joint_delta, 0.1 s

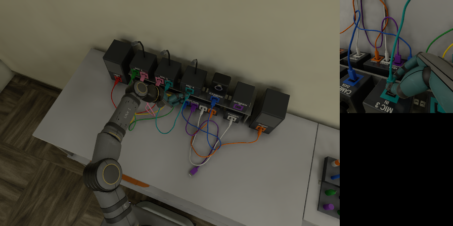R joints 125 -55 125 68 -8 56 -109, 622 62 143, 66 -75 -4, -10 -3 -99, 0, tips 14 30 104, 14 49 105, 6 38 53. Torso joints 495. Base. Camera 162 -66 1000, 39 17 -91, 38 -93 -1

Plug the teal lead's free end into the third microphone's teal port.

R513518513500512495478499t501524489i505476488m500500500 B500500500
